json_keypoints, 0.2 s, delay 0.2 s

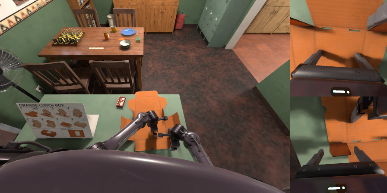R 312 -142 57, -1 0 -100, 98 20 -1, 100. L 406 -29 16, 3 -16 -99, -98 -19 0, 110. Base. Camera 119 9 851, 56 7 -82, 13 -99 0
{"right": {"points": [313.3, -141.8, 177.4, 253.6, -154.3, 57.8, 371.3, -130.2, 56.9]}, "left": {"points": [402.5, -10.0, 134.4, 342.8, -42.0, 16.0, 470.0, -16.9, 16.1]}, "base": [0.0, 0.0, 0.000]}

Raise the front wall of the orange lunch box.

{"right": {"points": [332.7, -138.7, 162.5, 273.3, -150.9, 42.8, 391.0, -127.1, 42.2]}, "left": {"points": [401.5, -8.8, 121.2, 342.1, -41.6, 3.0, 469.0, -16.3, 3.0]}, "base": [0.0, -0.1, 0.000]}
